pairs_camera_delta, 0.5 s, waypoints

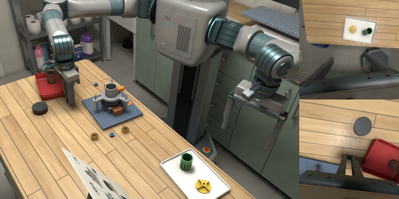R -328 7 1200, -6 78 62, -63 -51 59, 17. L 291 108 876, -6 78 62, -78 -43 47, 128. Camera 777, 5 -79 -62

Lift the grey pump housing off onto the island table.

R: position x=+0 y=-1 z=-1 rotation rx=+0.1 ry=+0.0 rz=+0.0 grip=+12 | L: position x=+0 y=+0 z=+0
